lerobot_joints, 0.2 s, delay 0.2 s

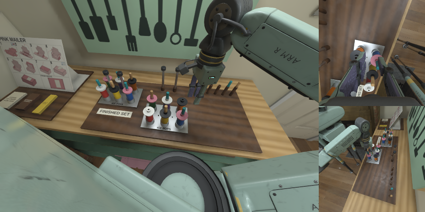R joints 64 110 -57 124 -53 104 -51, 539 31 211, 0 0 -100, -86 -52 0, 30. Torso joints 611. Base. Head 26 52. Camera 224 33 513, 55 27 -79, 44 -90 0
{"j1.pos": 64.1, "j2.pos": 110.4, "j3.pos": -56.7, "j4.pos": 123.9, "j5.pos": -53.4, "j6.pos": 103.6, "j7.pos": -50.6, "grip.pos": 25, "t1.pos": 611.0, "forward.pos": 0.0, "left.pos": 0.0, "turn_left.pos": 0.0, "pan.pos": 26.0, "tilt.pos": 52.0}

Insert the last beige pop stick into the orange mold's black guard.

{"j1.pos": 63.4, "j2.pos": 108.4, "j3.pos": -64.9, "j4.pos": 110.7, "j5.pos": -63.1, "j6.pos": 105.6, "j7.pos": -66.0, "grip.pos": 25, "t1.pos": 611.7, "forward.pos": 0.0, "left.pos": 0.0, "turn_left.pos": 0.0, "pan.pos": 26.0, "tilt.pos": 52.0}
